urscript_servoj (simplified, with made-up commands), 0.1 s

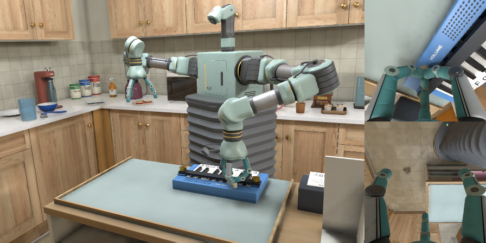R joints 102 56 -79 126 -118 128 117, 375 -253 276, 0 0 -100, 0 100 0, 142, tips 0 -82 147, 71 41 147, -71 41 147. L joints 100 76 -121 119 -123 83 -67, 367 408 60, 0 1 -100, 4 -100 -1, 0, tips 0 3 130, 7 -5 130, -7 -6 130. Torso joints 427. Base. Camera 1024 1131 505, -53 -82 -23, -83 55 -4
right: servoj([1.7787, 0.9712, -1.3856, 2.1929, -2.0598, 2.2366, 2.0380])
right: rq_move(0)
right: set_thumb([0.000, -0.082, 0.147])
right: set_index([0.071, 0.041, 0.147])
right: set_middle([-0.071, 0.041, 0.147])
left: servoj([1.7442, 1.3227, -2.1171, 2.0698, -2.1433, 1.4460, -1.1776])
left: rq_move(255)
left: set_thumb([0.000, 0.003, 0.130])
left: set_index([0.007, -0.005, 0.130])
left: set_middle([-0.007, -0.006, 0.130])
set_torso([0.427])
set_base([0.000, 0.000, 0.0000])

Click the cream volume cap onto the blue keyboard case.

right: servoj([1.7803, 0.9736, -1.3827, 2.1987, -2.0577, 2.2380, 2.0413])
left: servoj([1.7617, 1.3350, -2.1094, 2.0812, -2.1391, 1.4735, -1.1943])
left: set_thumb([0.000, 0.002, 0.129])
left: set_index([0.003, -0.001, 0.127])
left: set_middle([-0.003, -0.002, 0.127])
set_base([0.000, 0.000, 0.0002])
